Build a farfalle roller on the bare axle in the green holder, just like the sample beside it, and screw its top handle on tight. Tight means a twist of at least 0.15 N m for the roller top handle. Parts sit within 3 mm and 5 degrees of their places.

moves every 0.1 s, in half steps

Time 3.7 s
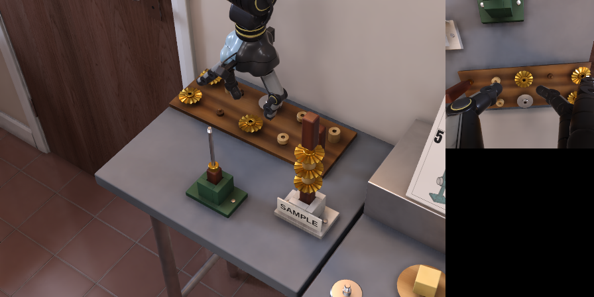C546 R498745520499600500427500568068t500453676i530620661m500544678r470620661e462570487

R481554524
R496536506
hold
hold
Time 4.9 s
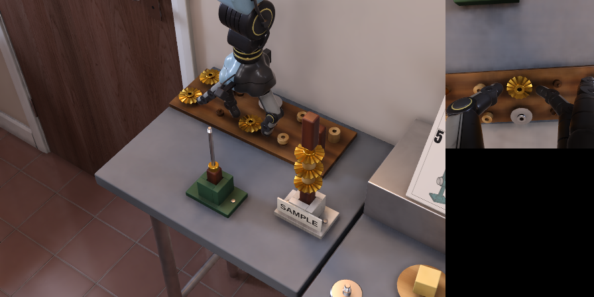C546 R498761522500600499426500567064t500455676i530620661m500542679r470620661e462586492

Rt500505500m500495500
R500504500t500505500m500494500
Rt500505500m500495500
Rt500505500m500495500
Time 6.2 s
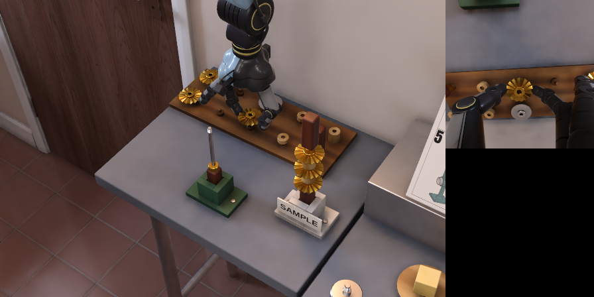C546 R498755522501600500426501567048t500463676i530611668m500534678r470611668e462582492

R496404489i500495503r500497502
R493398479i500495503
R486398467i500495503r500498501
R481404456i500495503r500498501
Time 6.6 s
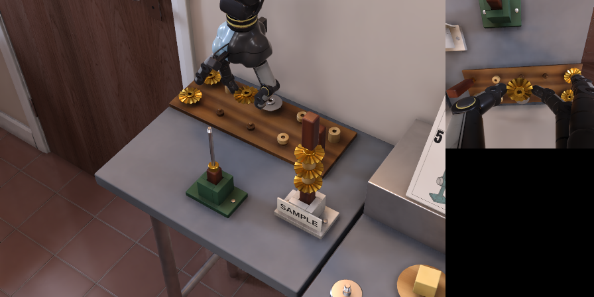C546 R496735517501600500426501567048t500463676i530606671m500534678r470607670e460563488

R476412443
R473420433i500496502r500496502e483412457
R470430424e484420453
R467438416i500498501r500496502e486428448
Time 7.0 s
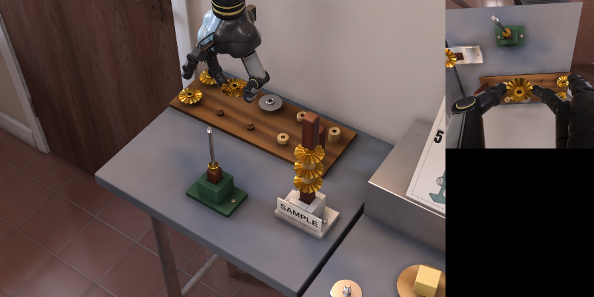C546 R490720504501600500426501567048t500463676i530601674m500534678r470603672e456545479

R463450411i500497501r500496502e490438444
R463462405r500495502e493446443
R461476405e496460446
R463484409i500497501r500496502e498468450
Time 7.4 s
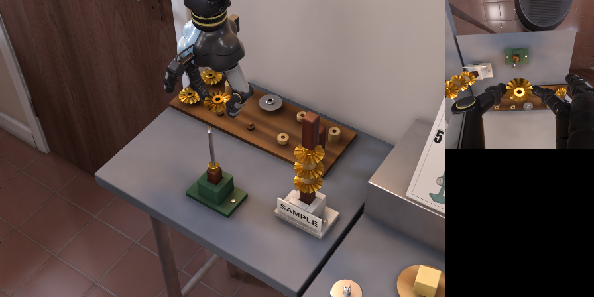C546 R482713485501600500426501567048t500463676i530598675m500534678r470598675e454533468

R471496427i500496501r500496502e502484463
R483510455e509502482
R492516482e509512497
R496512495e505508502
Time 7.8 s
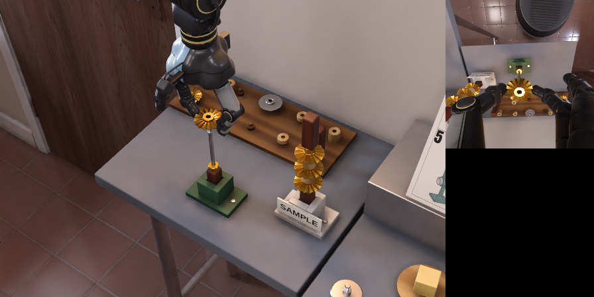C546 R479714477500600500426500567048t500463676i530594676m500534678r470595676e455532463

R499504498500500500500e501504502
Re501500502
hold
hold
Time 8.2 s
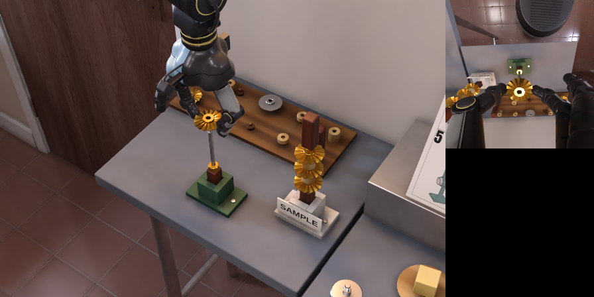C546 R479714477500600500426500567048t500463676i530594676m500534678r470595676e455533464

R500504500
R499508498
R499512498
R500510500
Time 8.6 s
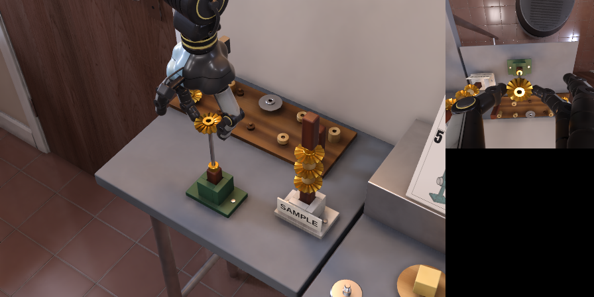C546 R479716477500600500426500567048t500463676i530594676m500534678r470595676e456534464

R501508502
R500508500
R500510500
R500510500
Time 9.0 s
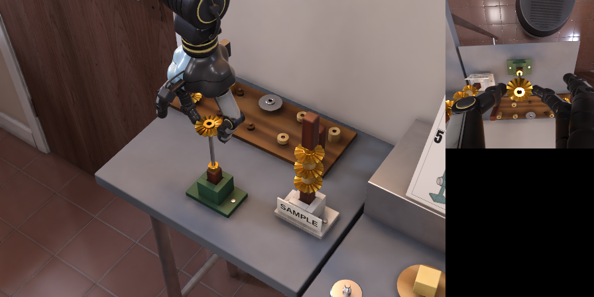C546 R479718477500600500426500567048t500463676i530594676m500534678r470595676e457536465

hold
hold
hold
R500516500
R500534500
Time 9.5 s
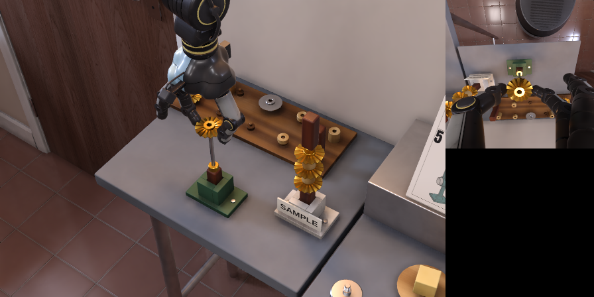C546 R479720477501600500426500567048t500463676i530594676m500534678r470595676e458537465

R500552500
R500560500
R497566499
R500564500
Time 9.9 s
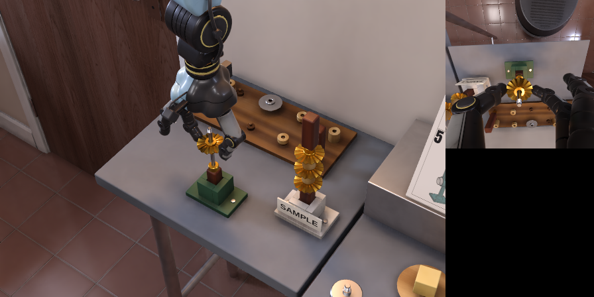C546 R479731477500600500426500567048t500463676i530594676m500534678r470595676e462548468

R500558500
R500550500t500506499m500490498
R497534499t500502500m500497500
R500520500t500499500m500501500
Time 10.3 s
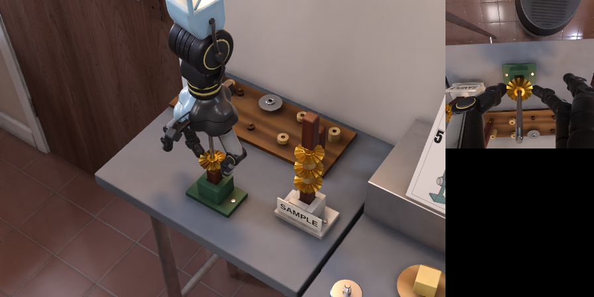C546 R479742477500600500426500567049t500462676i530594676m500534678r470595676e465558471

hold
Rt500499500
Rt500499500m500501500
Rt500497500i500504498m500503500r500504498
Rt500492500i500512494m500508500r500512494
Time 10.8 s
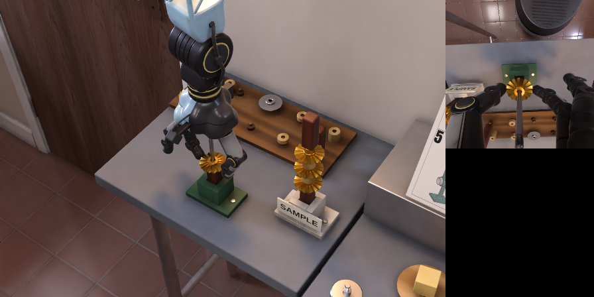C546 R479743477500600500426500567053t500460676i530595676m500536678r470595676e466559471

Rt500492500i500516491m500508500r500517491
Rt500494500i500521488r500519488
Ri500515491r500517488
R501490502t500499500i500511492r500511492
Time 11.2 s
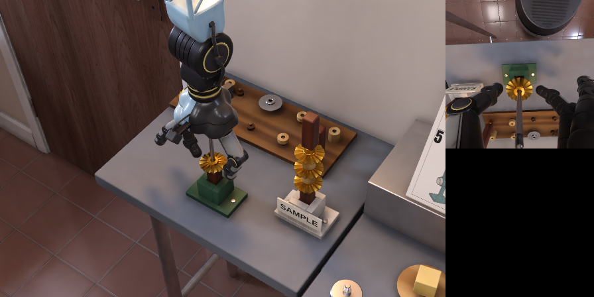C546 R479743477500600500426500567067t500454676i530617664m500544678r470616664e466559471

R503472503i500507494r500508493
R523458513i500506495
R555460530r500504496
R583464546
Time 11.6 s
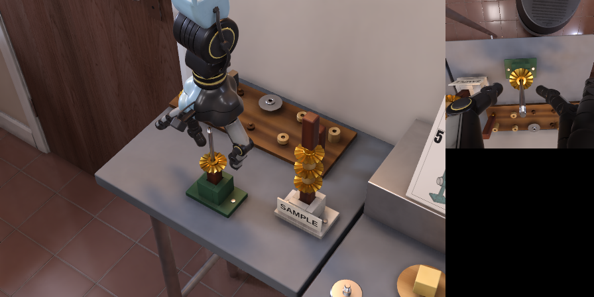C546 R484736480501600500426501567068t500453676i530624657m500544678r470620661e464553469

R596468554e504496482
R599470555t500504500m500496500r500504496e506506487
R598476558t500507500m500493500e510518492
R600486557t500510500m500490500e513530495
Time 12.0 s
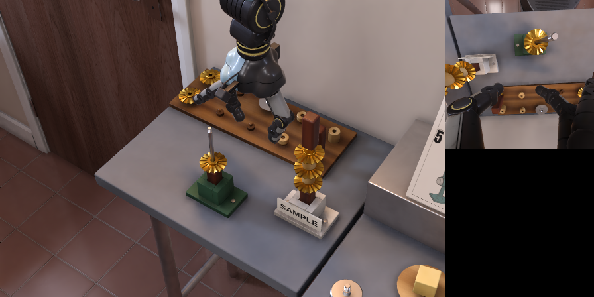C546 R503730490500600500426500567062t500456676i530624657m500541678r470620661e466554466

R602496558t500512500m500489500e517544501
R602506556t500503499m500496499r500504496e517556507
R600514557t500506499i500497502m500491498r500502498e518570511
R598526558t500502500i500500499m500498500r500505495e519586513
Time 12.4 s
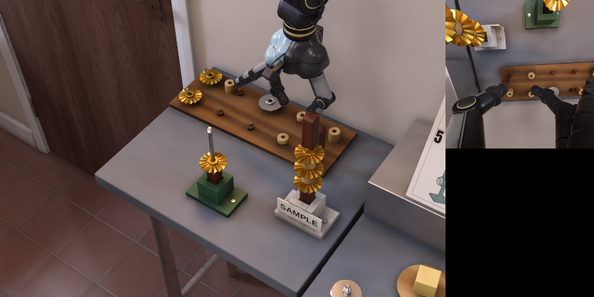C546 R524731501500600500426500567045t500464675i530624658m500532677r470619662e469566467

R596536554t500501500i500501499m500499500e518600517
R581554546t500504500i500500501m500496500r500505496e513608521
R560574532t500502500i500501499m500500501r500506495e508612518
R534580520501502497500i500499501m500497500e506604513
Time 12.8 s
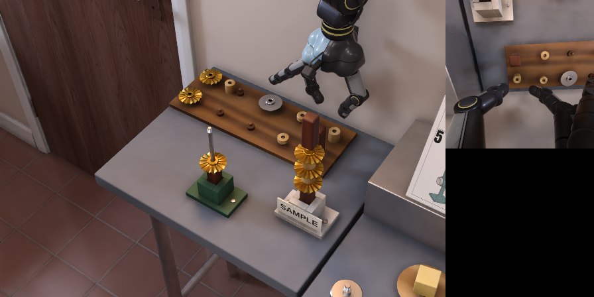C546 R540741510499600499426500567038t500467675i530624658m500528678r470621660e472588470

R515568507i500502498m500502500e501574510
R503544501i500503497m500501500
R498520501i500504496
hold
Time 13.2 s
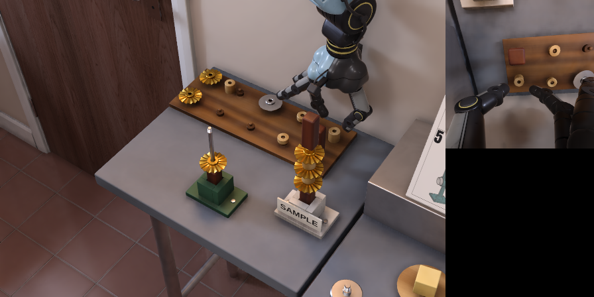C546 R542751511500600500427500568039t500467675i530621660m500529678r470624657e473599472

Ri500505496
Ri500503497
R499502498i500503497
R499516498i500501499
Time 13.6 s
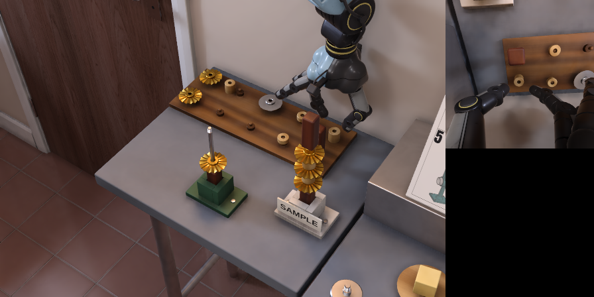C546 R542751511500600500427500568039t500467675i530624657m500530678r470624657e472598472

R501530497500498500500
R502544499
R502546499t500501500m500499500
R497540499t500504500m500495500
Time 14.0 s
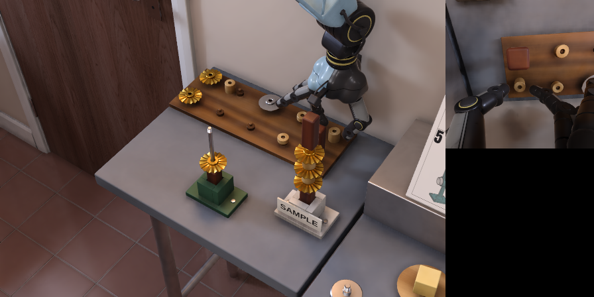C546 R543758511500600500426500567039t500468675i530625657m500529678r470624657e472607472

R500526500
R500512500t500504500m500495500
R500504500t500504500m500495500
Rt500504500m500496500
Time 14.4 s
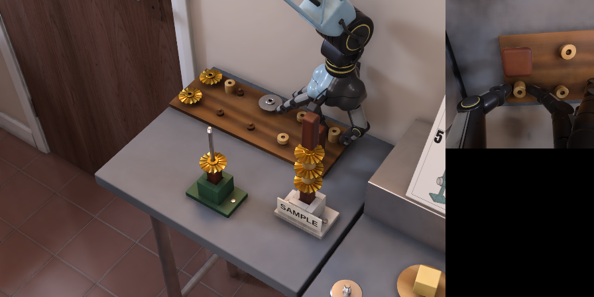C546 R543762511500600500426500567029t500472675i530625657m500524678r470624657e472610472

Rt500504500m500496500
R500500500t500504500m500495500
Rt500504500
Rt500501500m500499500
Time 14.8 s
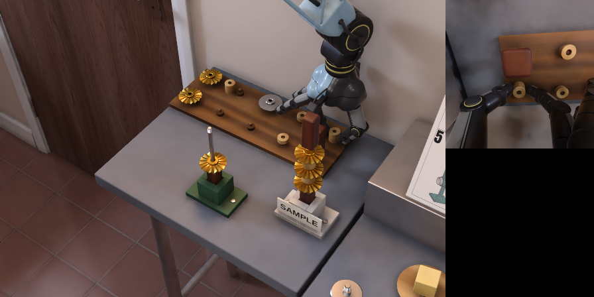C546 R543762511500600500426500567021t500476676i530625657m500520678r470624657e472610472

Rt500501499i500499501m500496498
Rt500504499i500494505m500492497r500497503
R500490500t500507498i500493506m500488496r500492507
R500470500i500493506m500490496r500491508
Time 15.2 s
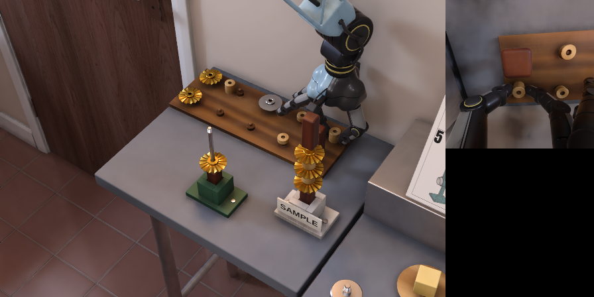C546 R543762511500600500426500567019t500476675i530621661m500518677r470622660e472610472

R497442499t500507498i500492506m500490497r500491507
R492416494t500507498i500492506r500491506
R479400488i500492506r500493505
R464398481i500492505r500492505
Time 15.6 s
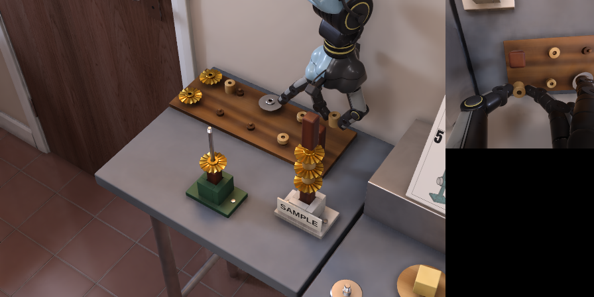C546 R541747510501600500426501567019t500477675i530612667m500518678r470610668e473592471

R444408471i500492505r500492505
R427422459
R416438452i500493504m500489496r500495503
R409450449
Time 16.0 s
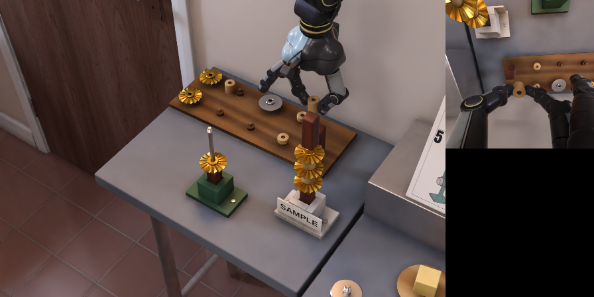C546 R528731503501600500426501567018t500477675i530604672m500518678r470603673e470567467

R406456448
R404458448
R404460448i500498501r500499500
R404460448
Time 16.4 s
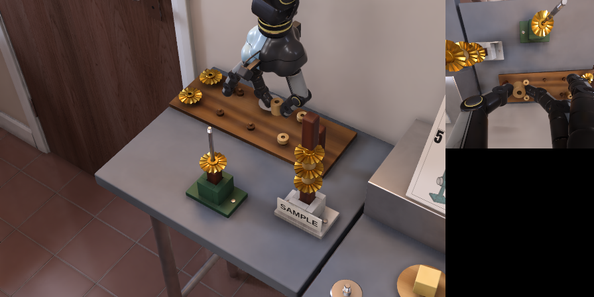C546 R508722493501600500426501567018t500477675i530600675m500518678r470601674e464549465

R406460448
R406458448i500498500r500497501
R409460449
R412460452i500498501r500496502
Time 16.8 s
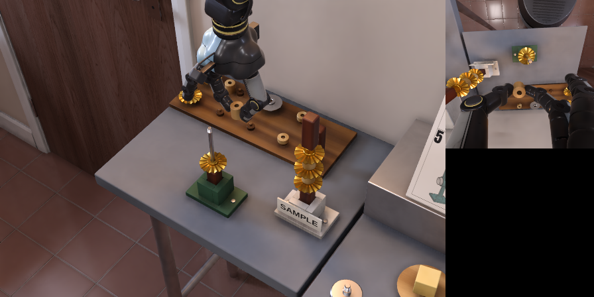C546 R489714483501600500426501567018t500477675i530597675m500518678r470598675e458535462

R428476461i500498501r500497501
R455498473
R479512488
R494510496
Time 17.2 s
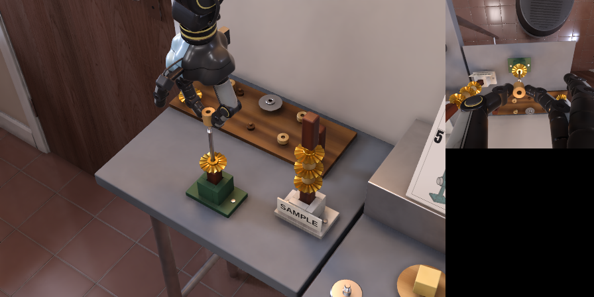C546 R479712477501600500426500567018t500477675i530595676m500518678r470595676e455530462

hold
hold
hold
hold
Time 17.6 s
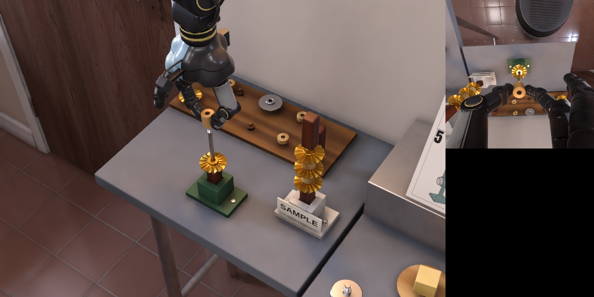C546 R478712477500600500426500567018t500477675i530595676m500518678r470595676e455531462

R500504500
R500508500
R500512500
R500512500
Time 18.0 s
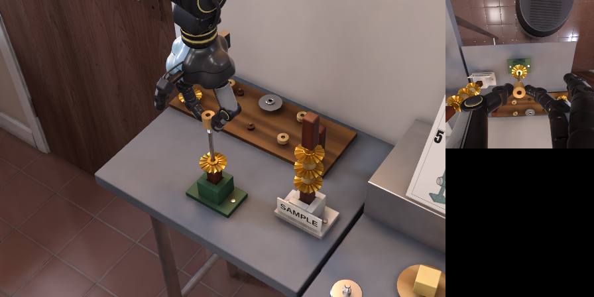C546 R479714477500600500426500567018t500477675i530595676m500518678r470595676e456532463

R500510500
R500510500
R500510500
R500510500
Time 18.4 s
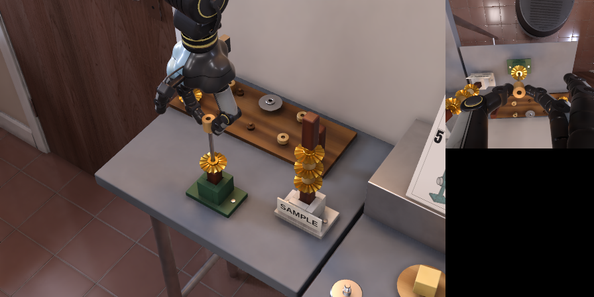C546 R479716477500600500426500567018t500477675i530595676m500518678r470595676e457534463

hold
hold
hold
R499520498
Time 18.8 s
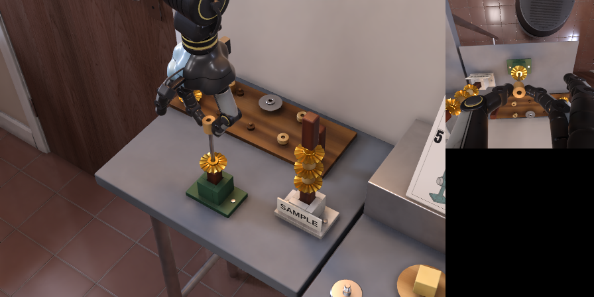C546 R479717477500600500426500567018t500477675i530595676m500518678r470595676e457535464

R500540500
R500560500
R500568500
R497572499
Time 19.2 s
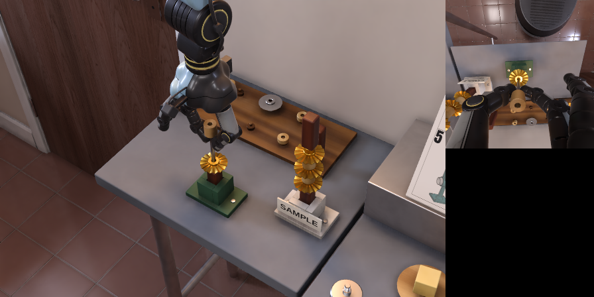C546 R479729477500600500426500567006t500481674i530595676m500510675r470595676e461544467

R498562501t500504499m500496499
R500544500t500499500i500507496m500502500r500508496
R500526500t500492501i500519490m500512502r500517491
Rt500486502i500522486m500519503r500525485
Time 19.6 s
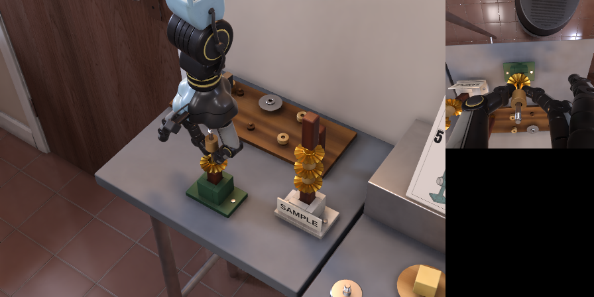C546 R479737477500600500426500567014t500478674i530608670m500516676r470606671e464553469

Ri500520486m500517503r500517489
R500500500i500512490r500514489
R500500500i500512490
hold
